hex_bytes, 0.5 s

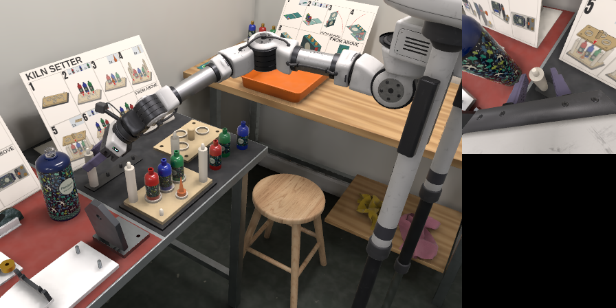R -357 676 939, -76 65 -9, -12 0 99, 46. Camera 1564, 1 57 82, 100 -3 0

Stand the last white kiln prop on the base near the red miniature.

7FD7FF804800800800F20
